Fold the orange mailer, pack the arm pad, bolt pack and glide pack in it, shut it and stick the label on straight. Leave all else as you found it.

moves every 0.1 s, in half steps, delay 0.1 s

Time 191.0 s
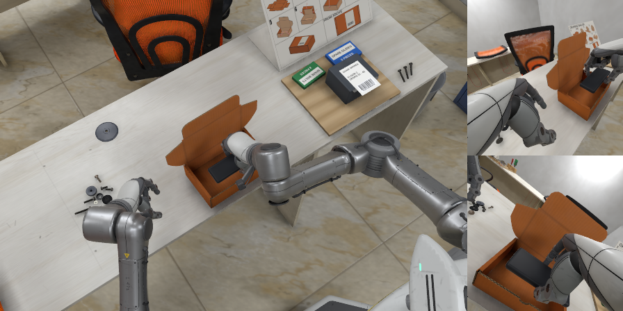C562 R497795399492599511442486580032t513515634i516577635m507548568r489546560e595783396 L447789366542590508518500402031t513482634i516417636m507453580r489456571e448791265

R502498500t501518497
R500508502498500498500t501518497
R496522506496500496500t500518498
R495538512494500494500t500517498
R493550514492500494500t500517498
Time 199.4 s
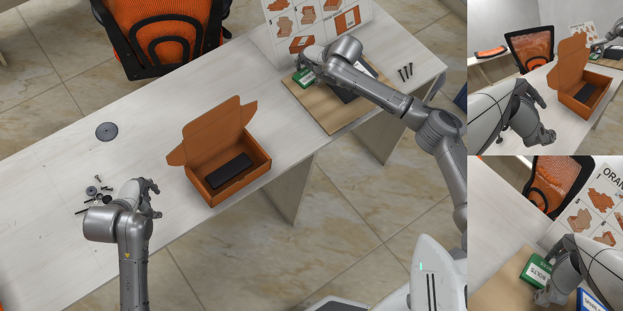C562 R559818490500600500437500578040t512512634i516589636m506547580r489544571e637775408 L447789366542590507518500402031t513482634i516417636m507453580r489456571e448791265

Rt500503500i500495500
Ri500501500
Rt500498500i500501500
Rt500504500i501493500
Rt500511499i501486498m501500497r500500497
Rt501517498i502482497
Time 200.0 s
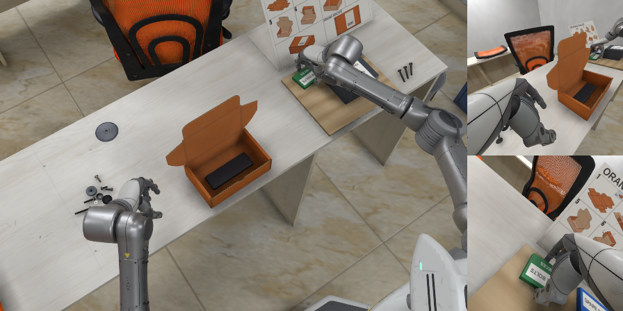C562 R559818490500600500437500578037t513513634i517586636m506547579r489544570e637775408 L447789366542590507518500402031t513482634i516417636m507453580r489456571e448791265

Rt501517498m500500497r500500497
R502496498t501518498i501483498m500500497r500500497
R502488498t501518498m500500497r500500497
R500478498t501518498m500500497r500500497
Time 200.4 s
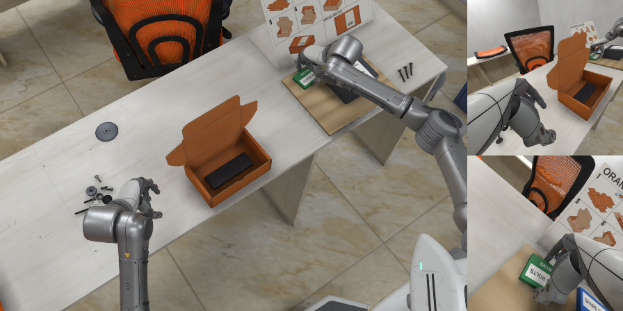C562 R559817490500600500437500578036t513514634i516585635m507547575r489544566e637775408 L447789366542590507518500402031t513482634i516417636m507453580r489456571e448791265

R492462492t501518498m500500497r500501497
R481446483t501518498m500500497r500501497
R458438466t501518497m500500497r500501497
R437438449502500502500t501518497m500500497r500501498
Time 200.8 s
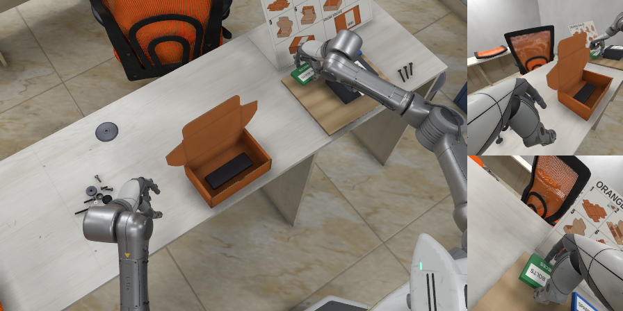C562 R554807487500600500437500578036t513514634i516585636m507548571r489545562e636772409 L447789366542590507518500402031t513482634i516417636m507453580r489456571e448791265

R431444431t501518497m500501497r500501498e476488503
R438452415502502502500t501517498r500501499
R455466398502502502500t501517498
R470478383502502502500t501517498
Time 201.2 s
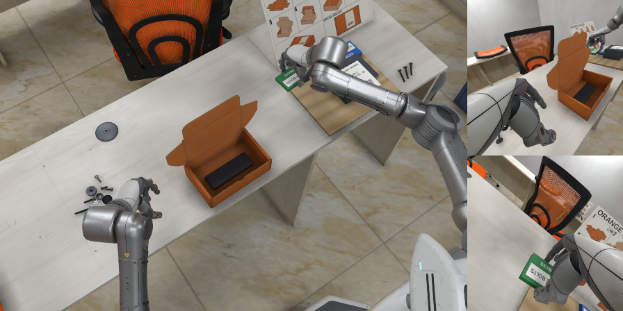C562 R541797469498600503438497578036t513514634i516585636m507549568r489546560e634772409 L447789366542590507518500402031t513482634i516417636m507453580r489456571e448791265

R482486375502502504500t501517498
R486490371502502504500t501517498
R488492368502502502500t501517498
R486492369502502502500t501517498e490524492
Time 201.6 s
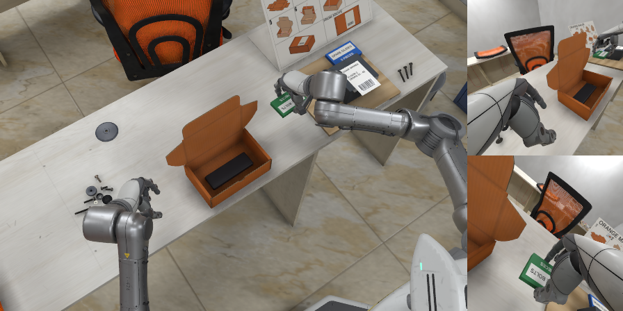C562 R537794441495600507440492580036t513514634i516585636m507549568r489546560e637779406 L447789366542590507518500402031t513482634i516417636m507453580r489456571e448791265

R484492373502500502500t501517498e478520493
R478494379502500502500t501517498e462520492
R457496394500502502500t501517498
R434498411500502500500t501517498
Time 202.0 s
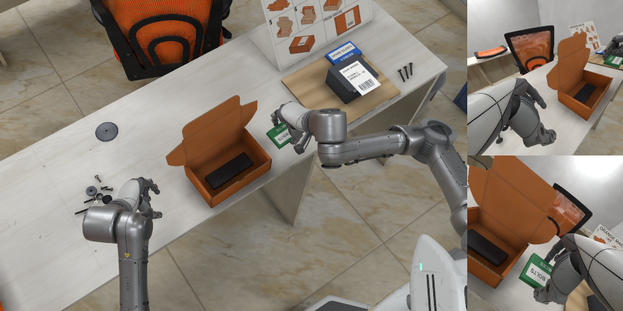C562 R530793416492599509441488580036t513514634i516585636m507549568r489546560e629784404 L447789366542590507518500402031t513482634i516417636m507453580r489456571e448791265

R407500430500500500500t501517498
R391502445502500500500t501517498
R388502451t501517498e387486475
R396502457502500502500t501517498e403484475
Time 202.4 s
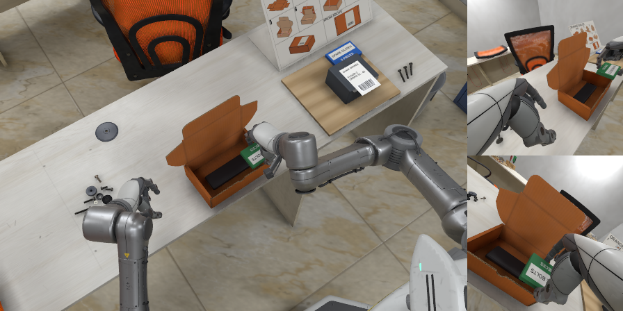C562 R508794403493599510442488580036t513514634i516585636m507549568r489546560e605783400 L447789366542590507518500402031t513482634i516417636m507453580r489456571e448791265

R422500468502500504500t500517498e429488477
R451500478t500517498
R480498491t500517498
R496498498t500517498
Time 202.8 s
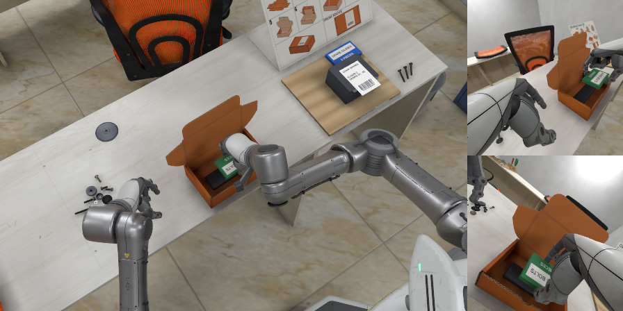C562 R495794398492599511442486580036t513514634i516585636m507549568r489546560e593781396 L447789366542590507518500402031t513482634i516417636m507453580r489456571e448791265

Rt500517498
Rt500517498
Rt500517498
Rt500517498
R504498500t500517498
Rt500517498
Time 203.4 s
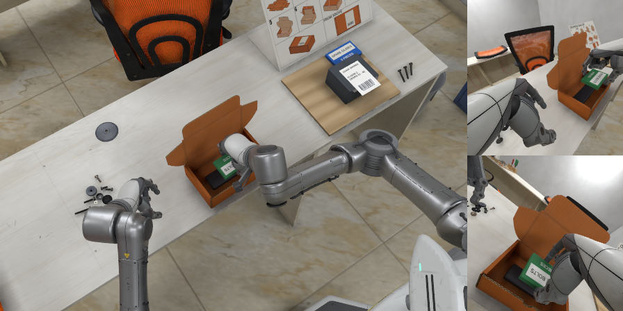C562 R495794398492599511442486580036t513514634i516585636m507549568r489546560e594781396 L447789366542590508518500402031t513482634i516417636m507453580r489456571e448791265

R504498500t500517498
Rt500517498
Rt500517498
Rt500517498
R502504502498500498500t500517498
R498516506496500496500t500517498
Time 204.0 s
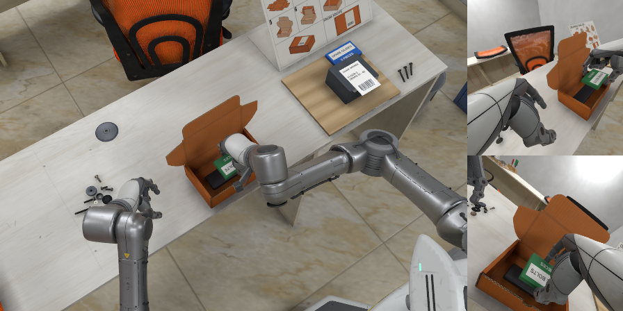C562 R495795398492599511442487580036t513514634i516585636m507549568r489546560e594781396 L447789366542590508518500402031t513482634i516417636m507453580r489456571e448791265

R493532512492502494500t500517498
R489548519488502493500t500517498
R487554521488500493500t500517498i502483497
R489550519492500494500t500517498
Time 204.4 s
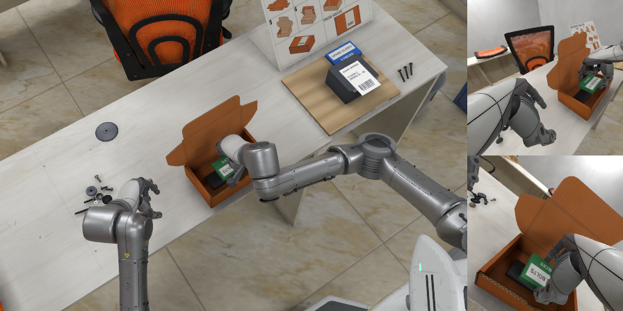C562 R493805402498600503442497581036t513514634i516585636m507549568r489546560e592784394 L447789366542590508518500402031t513482634i516417636m507453580r489456571e448791265

R495544512494500496500t500517498
R498536508t500518498
R498526506t500518498e502506498
R500518504t500518498
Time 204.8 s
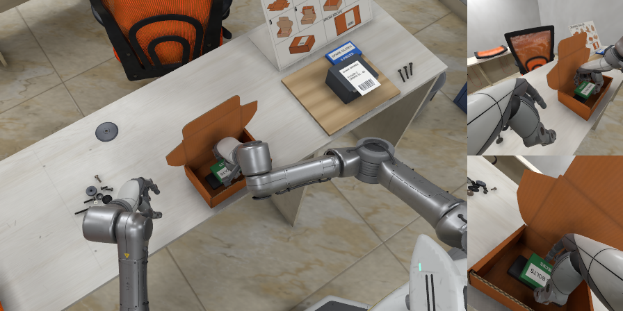C562 R491814404500600500442500581036t513514634i517584635m507549568r489546560e592786393 L447789366542590508518500402031t513482634i516417636m507453580r489456571e448791265

R500510502t500518498
Rt500518498
Rt500518498
Rt500518498
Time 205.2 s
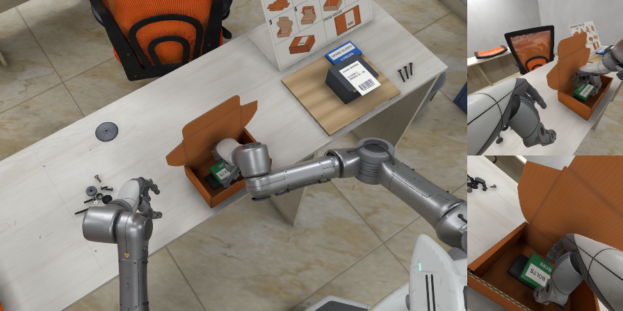C562 R491815404500600500442500581036t513514634i517584635m507549568r489546560e593786393 L447789366542590508518500402031t513482634i516417636m507453580r489456571e448791265

Rt500518498
Rt500509499i500492499
Rt500500499i500499500
R504496498t500499500i500501500
R504494498
R502494500t500500501i500501500
R502494500t500499500i500501500
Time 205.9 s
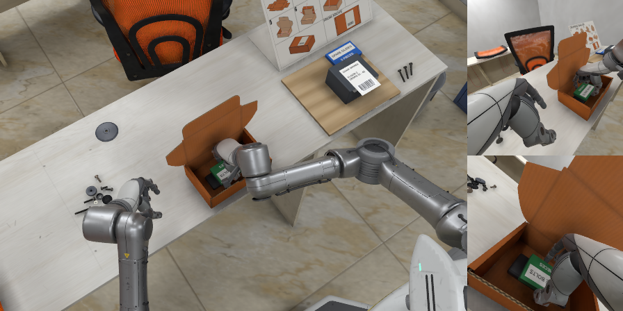C562 R491815404500600500442500581039t512512634i517586635m507549568r489546560e593786393 L447789366542590508518500402031t513482634i516417636m507453580r489456571e448791265

R504482496t499496500i500505500m500500501
R508458492t499493500i500509500m500499506r500498505
R511438485504500502500t499491500i500511500m500498508r500499506
R517426479510500506500t499494500m500499508r500499506
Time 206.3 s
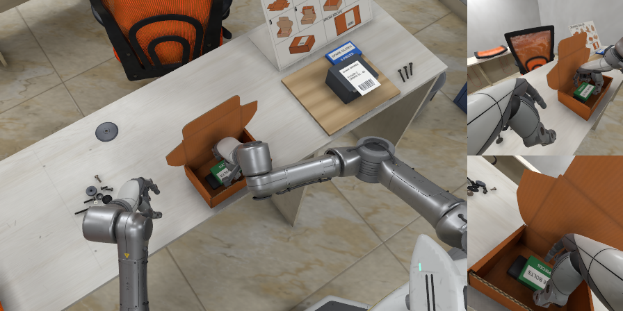C562 R492809403500600500442499582048t511506634i517593636m507548572r489545563e592784394 L447789366542590507518500402031t513482634i516417636m507453580r489456571e448791265

R521428475512500509500t500498500m500500506r500499506e505480512
R521434475515500511500e507482512
R525452485512500507500m500500502r500499503
R534476500506500504500m500500501
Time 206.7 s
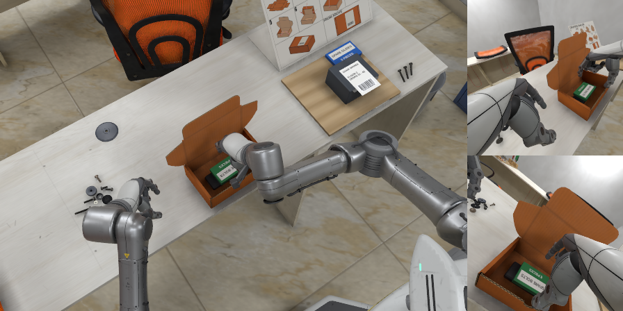C562 R496794398492599510442487581054t511503634i517599636m507547579r489544570e594781397 L447789366542590508518500402031t513482634i516417636m507453580r489456571e448791265

R557490519504500502500r500500501
R588494532504500504500
R610492539506502504500e603514527
R620490542506502504500e617506526
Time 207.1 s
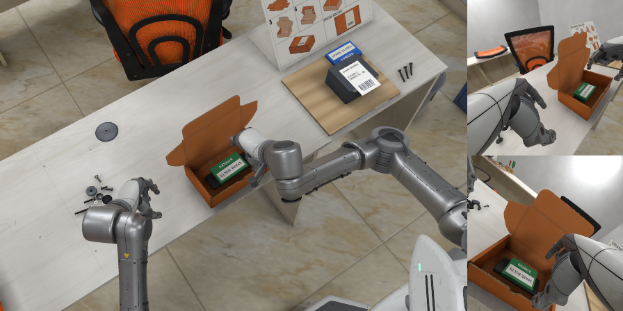C562 R510792404489598514443482580054t511503634i517599636m507547580r489543571e611784401 L447789366542590508518500402031t513482634i516417636m507453580r489456571e448791265

R615490551504502504500
R605494565
R590496582
R575498597498502496500e590478508
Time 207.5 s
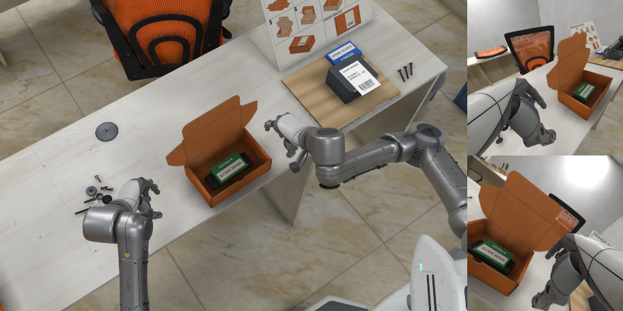C562 R533791417487598518444478580054t511503634i517599636m507547580r489544571e636784404 L447789366542590508518500402031t513482634i516417636m507453580r489456571e448791265

R565498609496502496500e576470506
R562496615494502496500
R560496615494502496500
R560498615494500496500
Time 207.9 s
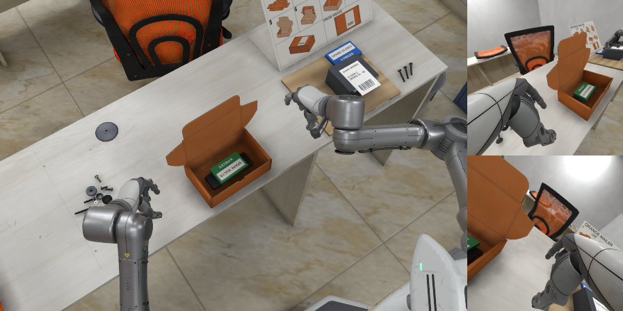C562 R547790440490599514445483582054t511503634i517599636m507547580r489544571e650777406 L447789366542590508518500402031t513482634i516417636m507453580r489456571e448791265

R558498615496500496500
R558498615496502496500
R558498615496502496500
R560498615496502496500
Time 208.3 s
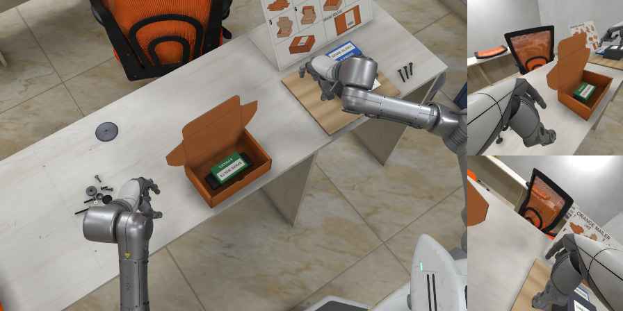C562 R560791466494599508444490582054t511503634i517599636m507547580r489544571e655770407 L447789366542590508518500402031t513482634i516417636m507453580r489456571e448791265

R558498615496502496500
R558498615496502496500
R560500613496502496500
R563504607496502496500
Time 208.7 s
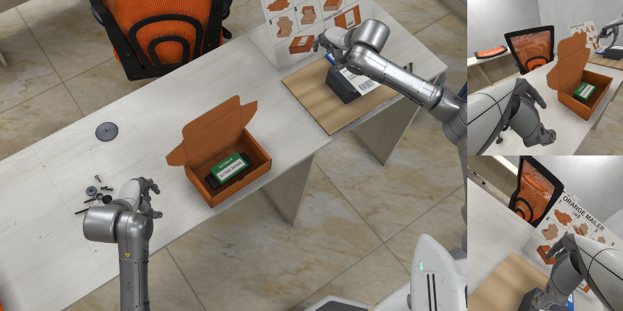C562 R573790491497600503445495583054t511503634i517599636m507547580r489544571e649763410 L447789366542590508518500402031t513482634i516417636m507453580r489456571e448791265

R569510597498502496500
R576518582500502496500
R569520561
R552516540500502498500
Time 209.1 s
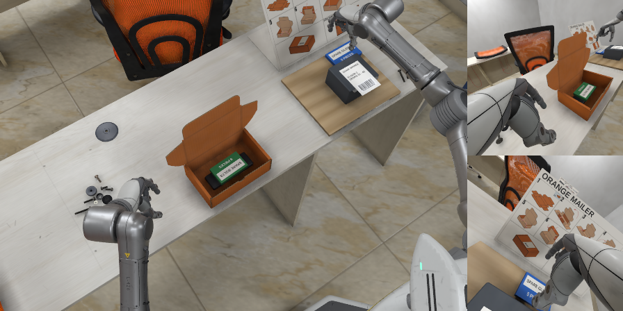C562 R588794512499600500445500584054t511503634i517599636m507547580r489544571e639756412 L447789366542590507518500402031t513482634i516417636m507453580r489456571e448791265

R531510521
hold
R500500498
R500500496502500498500
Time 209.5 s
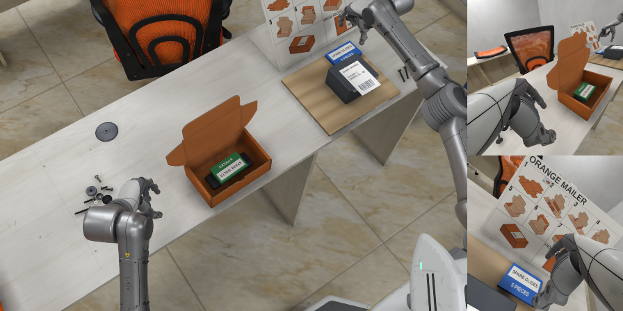C562 R594796516499600499446500584054t511503634i517599636m507547580r489544571e635754413 L447789366542590507518500402031t513482634i516417636m507453580r489456571e448791265

hold
hold
R500516494
R500536494
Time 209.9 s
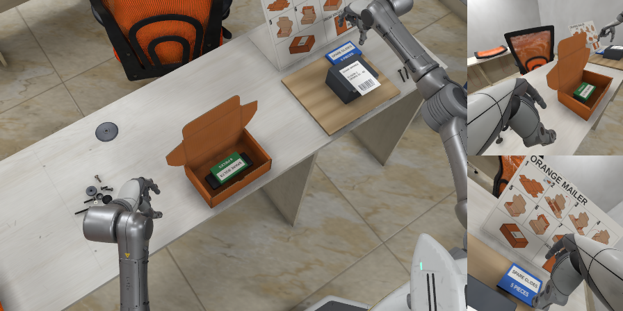C562 R594796516500600500446500584054t511503634i517599636m507547580r489544571e635755412 L447789366542590507518500402031t513482634i516417636m507453580r489456571e448791265

R500558494
R500570494
R500570494
R500558494
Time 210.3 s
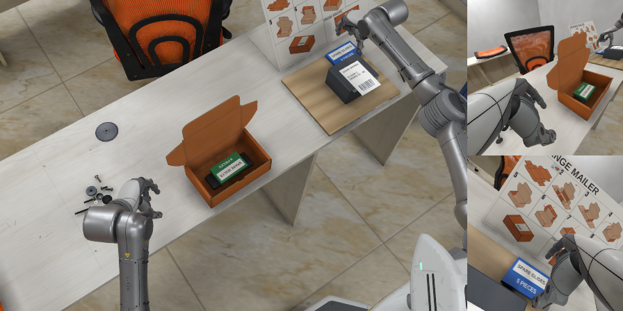C562 R593810516500600500446500584054t511503634i517599636m507547580r489544571e634762411 L447789366542590507518500402031t513482634i516417636m507453580r489456571e448791265

R500538496
R500522496
R502508494
hold
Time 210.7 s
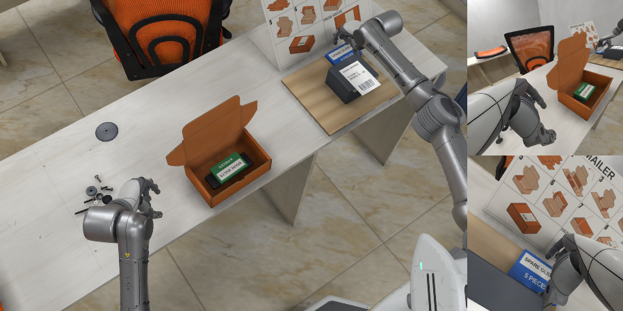C562 R593818516500600500446500584054t511503634i517599636m507547580r489544571e632764411 L447789366542590507518500402031t513482634i516417636m507453580r489456571e448791265

hold
R502498496
hold
hold
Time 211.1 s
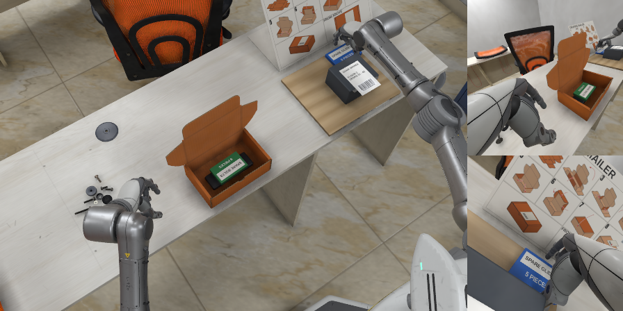C562 R593818516500600500446500584054t511503634i517599636m507547580r489544571e632764411 L447789366542590507518500402031t513482634i516417636m507453580r489456571e448791265

hold
hold
R500496492
R500496490e506498500
hold
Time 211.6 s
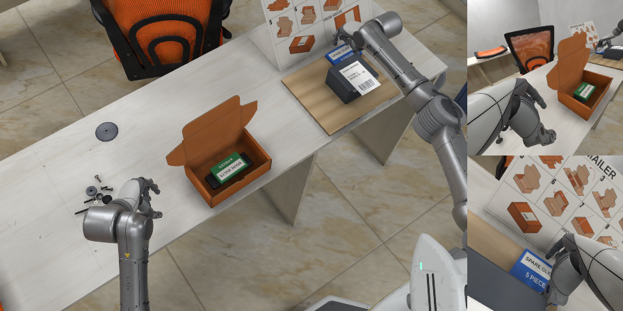C562 R593818515500600500446500584054t511503634i517599636m507547580r489544571e634765411 L447789366542590507518500402031t513482634i516417636m507453580r489456571e448791265

hold
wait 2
Rt500501500i499497500
Rt501504500i500495500
Ri500495500
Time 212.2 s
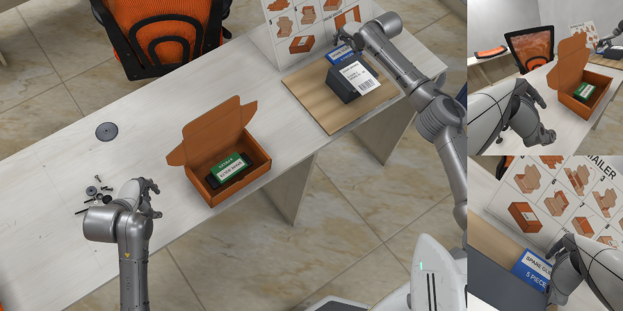C562 R593818515500600500446500584052t511503634i516597635m507547580r489544571e634764411 L447789366542590507518500402031t513482634i516417636m507453580r489456571e448791265

Rt501504500i500495500
Rt501504500i500495500
Rt501504500i500495500
Rt501504500i500495500
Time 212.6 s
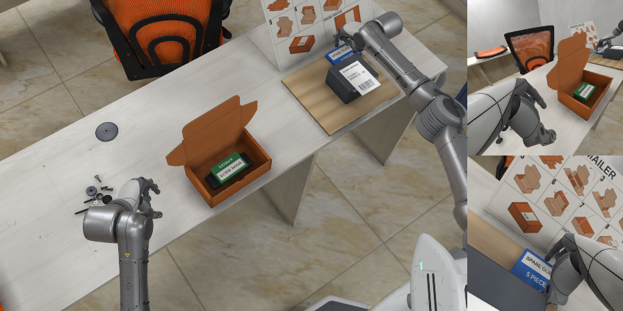C562 R593818515500600500446500584044t512508634i516590635m507547580r489544571e634764411 L447789366542590507518500402031t513482634i516417636m507453580r489456571e448791265

Rt501503500i500495500
Rt500501500i500498500
Rt500508500i500492500m500500499r500500498
Rt500515499i501486498m500500496r500500497
Rt501517499i502483498r500500497
Rt501518498i502483497m500500497r500500497
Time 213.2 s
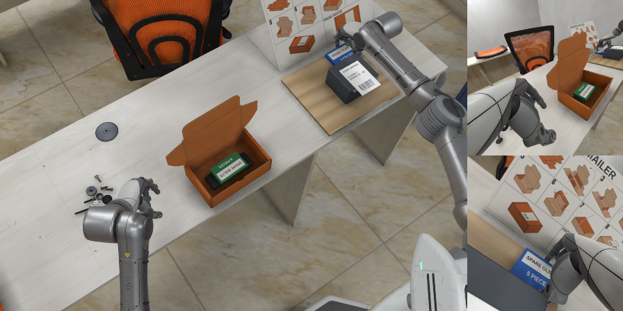C562 R593818515500600500446500584040t512511634i516586635m507547577r489544569e634764411 L447789366542590507518500402031t513482634i516417636m507453580r489456571e448791265

Rt501518498i501483498m500500497r500500497
R502492496t501518498m500500497r500500497
R502484496t501518499m500500497r500500497
R500470494t501517499m500500497r500501497
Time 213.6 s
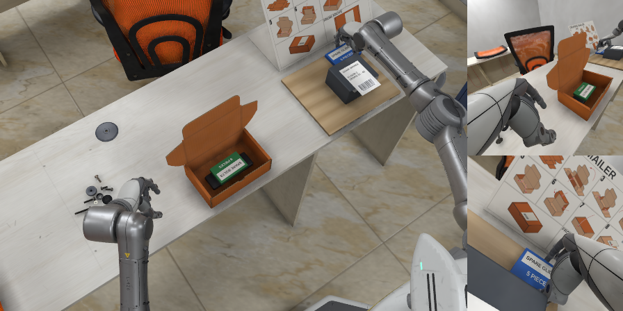C562 R593817515500600500446500584039t512511634i516587635m507547573r489544565e634764411 L447789366542590507518500402031t513482634i516417636m507453580r489456571e448791265

R494448490t501517499m500500497r500501497
R487426483t501517498m500500497
R475410471t501518498m500501497r500501498
R464412454t501518498
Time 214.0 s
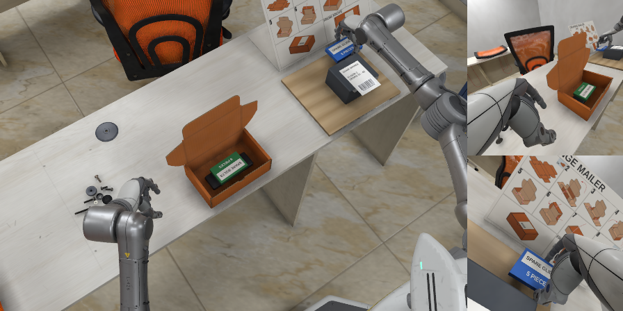C562 R591805513500600500446500584039t512511634i516586635m507547570r489545562e640760411 L447789366542590507518500402031t513482634i516417636m507453580r489456571e448791265

R453432430500498500500t501517498r500501499
R446458409502498502500t500517498r500501499e552512491
R441480393t500517498
R436496381500498504500t500517498
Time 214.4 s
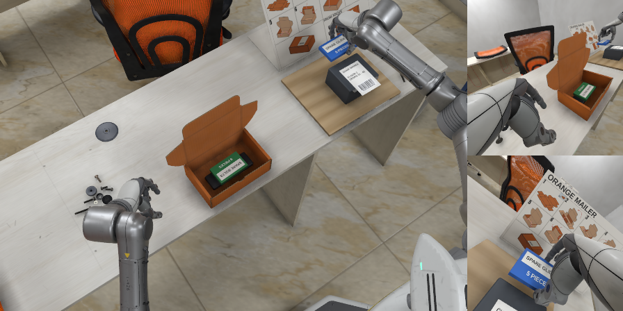C562 R580792497500600503446498584040t512511634i516586635m507548568r489546560e652763409 L447789366542590507518500402031t513482634i516417636m507453580r489456571e448791265

R434502379500498504500t500517498
R434502379500498502500t500517499
R434500379500498502500t500517499
R436502377500498502500t500517499
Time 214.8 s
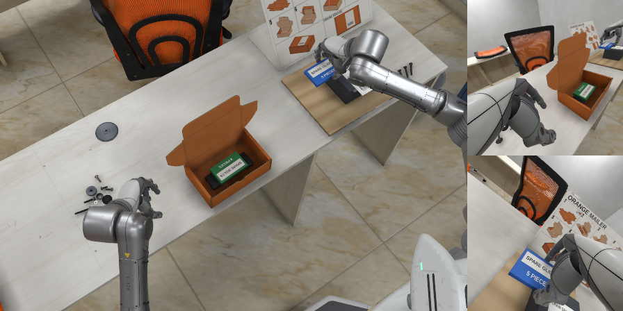C562 R566792471498600505445495583040t512511634i516586635m507548568r489546560e656770407 L447789366542590507518500402031t513482634i516417636m507453580r489456571e448791265

R436502379500498502500t500518498
R434500379500498502500t500518498e466520502
R434500379502498502500t500518498
R434500377502496502500t500518498
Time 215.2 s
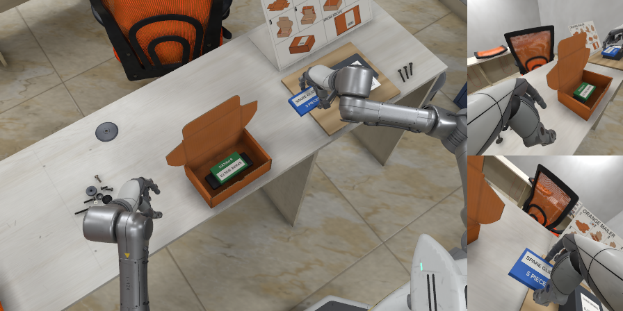C562 R552793446496600507444492583040t512511634i516586635m507548568r489546560e650775406 L447789366542590507518500402031t513482634i516417636m507453580r489456571e448791265

R436502377t500518498
R432502383500498502500t500517498
R423502392502498502500t500517498
R411502404502498502500t500518498
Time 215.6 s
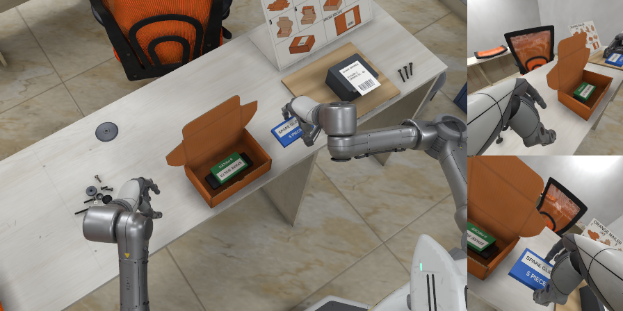C562 R537793420494599509443489582040t512511634i516586635m507548568r489546560e633781406 L447789366542590507518500402031t513482634i516417636m507453580r489456571e448791265

R396504425t500518498e383504490
R387504441500498502500t500518498e385494486
R386504451502498502500t499518498
R400502461t499517498
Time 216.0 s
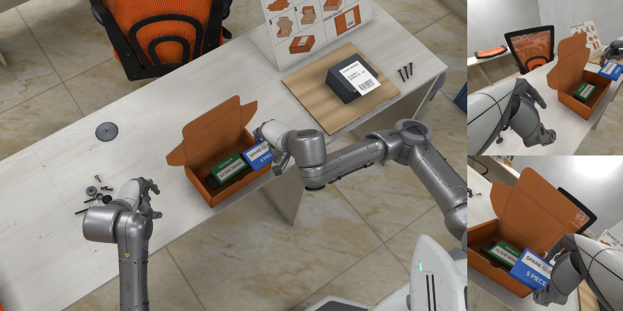C562 R514794405493599510443488581040t512511634i516586635m507548568r489546560e608780402 L447789366542590507518500402031t513482634i516417636m507453580r489456571e448791265

R429502471502498502500t499517498
R457500484t499518498
R484498495t499518498
Rt499518498
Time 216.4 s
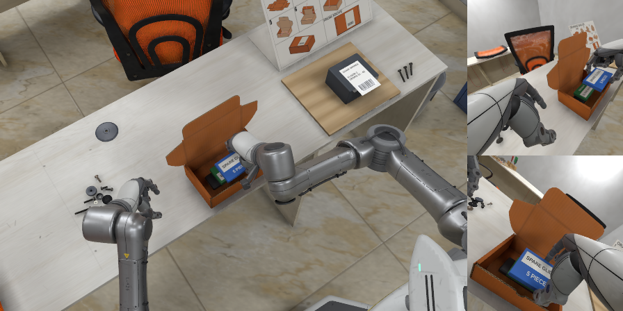C562 R499795400493599511442487581040t512511634i516586635m507548568r489546560e597780399 L447789366542590507518500402031t513482634i516417636m507453580r489456571e448791265

R502498500500500502500t499518498
Rt499518498
R502502502t499518498
R498512508496500498500t499518498
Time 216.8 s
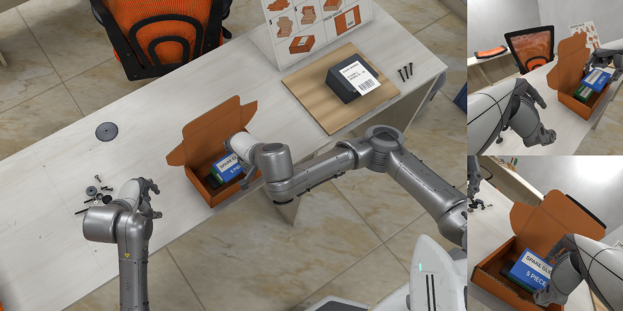C562 R499795400492599511442486581040t512511634i516586635m507548568r489546560e598780399 L447789366542590508518500402031t513482634i516417636m507453580r489456571e448791265

R493524516492500496500t499518498
R489536525488500493500t499518498
R487542527486500493500t499518498e492500496
R489538523490500494500t499518498
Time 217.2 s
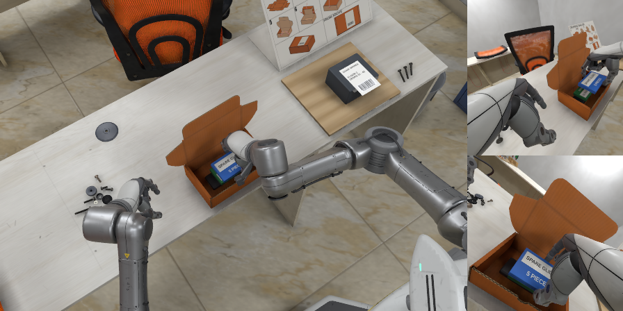C562 R497802404497600504442495581040t512511634i516586635m507548568r489546560e596781398 L447789366542590508518500402031t513482634i516417636m507453580r489456571e448791265

R495534514494500496500t499518498
R496530508t499518498
R498524504t498518498
R500518502t498518498
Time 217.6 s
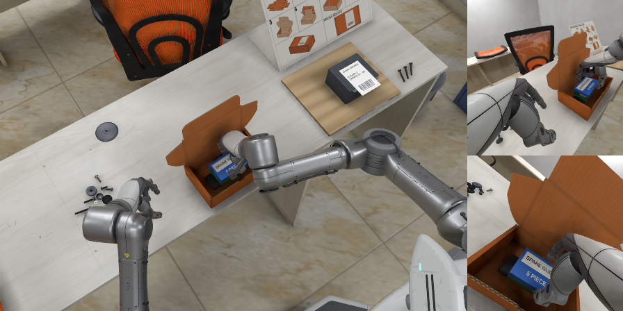C562 R495810407500600500442500581040t512511634i516586635m507548568r489546560e596783397 L447789366542590508518500402031t513482634i516417636m507453580r489456571e448791265

R502512502t498518498
R502506502t498518498
R502500500t498518498
Rt498518498
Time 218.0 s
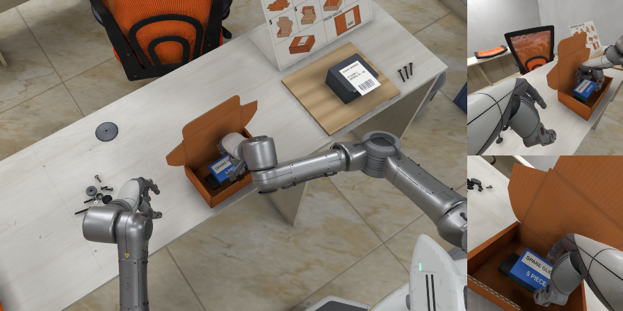C562 R495812407500600500442500581040t512511634i516586635m507548568r489546560e596784396 L447789366542590508518500402031t513482634i516417636m507453580r489456571e448791265

Rt498518498
Rt498518498
Rt498518498
R504498502t498518498i502483497
R504498504t498518498
Rt498518498
Rt498518498
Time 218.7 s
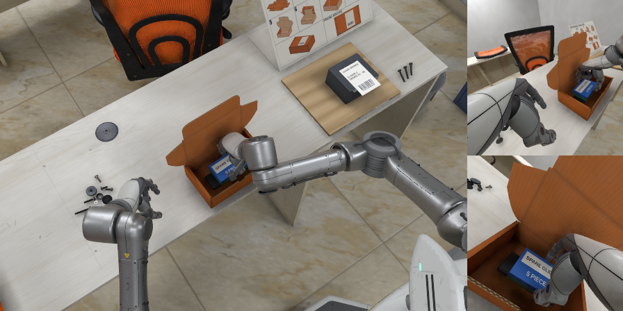C562 R495812408500600500442500581040t512511634i517586635m507548568r489546560e597784396 L447789366542590508518500402031t513482634i516417636m507453580r489456571e448791265

Rt498518498i501483498
Rt498517498i501484498
Rt499508500i501492500
R502496500t500499500i500499500
Ri500501500
R502494498
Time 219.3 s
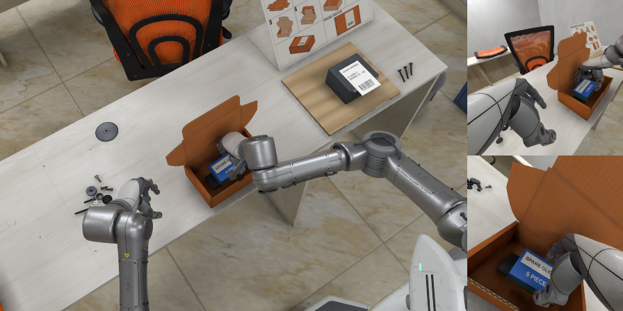C562 R495812408500600500442500581043t512509634i517588635m507548568r489546560e597783397 L447789366542590508518500402031t513482634i516417636m507453580r489456571e448791265

Rt500500499i500501500
R502494500t500499500i500501500
R506482498t499495500i500505500m500500501r500499501
R508462494t499494501i500508500m500499506r500498505
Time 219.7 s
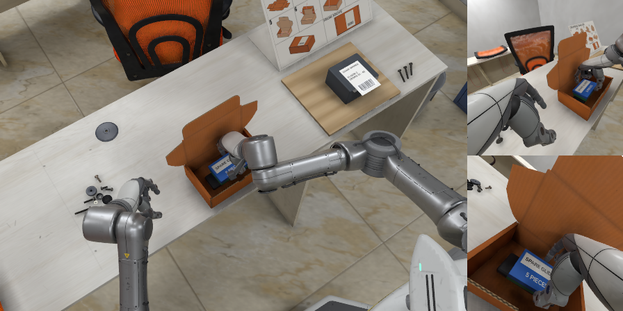C562 R495810407499600500442500581046t512507634i517590635m507548568r489546560e596783397 L447789366542590508518500402031t513482634i516417636m507453580r489456571e448791265

R513446485504500504500t500497500i500506500r500498508
R517436477508500506500m500500507r500499508e505480512
R521440475512500509500t500502500m500500506r500499506e507482512
R521446475517500511500i499500500m500500505
